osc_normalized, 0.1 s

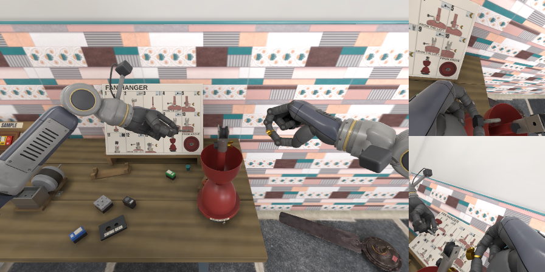R 470 -143 1136, 38 61 -69, 65 35 67, 0, tips 18 40 105, 19 51 107, 7 45 63, -10 43 56, -22 42 51. L 542 74 1081, -22 -85 -48, -92 2 39, 5, tips 18 -33 107, 19 -60 108, 6 -45 62, -10 -43 56, -22 -42 51. Base. Head 0 36. Camera 121 0 1380, 81 0 -59, 0 -100 0

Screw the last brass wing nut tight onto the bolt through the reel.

[0.032, 0.014, -0.026, 0.070, 0.015, -0.028, 1.00, 0.000, 0.000, 0.000, 0.000, 0.000, 0.000, 0.000, 0.000, 0.000, 0.000, 0.000, 0.000, 0.000, 0.000, 0.000, -0.019, -0.063, 0.015, 0.000, 0.000, 0.000, 1.00, 0.000, 0.000, 0.000, 0.000, 0.000, 0.000, 0.000, 0.000, 0.000, 0.000, 0.000, 0.000, 0.000, 0.000, 0.000, 0.000, 0.000, 0.000, 0.000, 0.000]
